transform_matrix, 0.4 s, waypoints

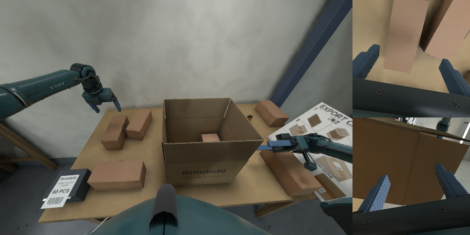R 369 -376 202, 3 100 -1, -42 2 91, 76. L 624 311 229, 18 -1 -98, 1 -100 2, 100. Base. Head -4 41. Camera 113 -6 599, 75 -5 -66, -7 -100 0
right matrix: -0.905 -0.424 0.031 0.369 0.023 0.023 0.999 -0.376 -0.425 0.905 -0.011 0.202; gripper: 0.076
left matrix: 0.983 0.013 0.182 0.624 0.015 -1.000 -0.014 0.311 0.182 0.016 -0.983 0.229; gripper: 0.100
base: 0.000 0.000 0.000
head: -0.070 0.717

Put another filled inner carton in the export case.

right matrix: -0.905 -0.425 0.029 0.369 0.022 0.022 1.000 -0.375 -0.426 0.905 -0.010 0.202
left matrix: 0.982 0.015 0.186 0.631 0.017 -1.000 -0.009 0.327 0.186 0.012 -0.982 0.217
head: -0.066 0.713
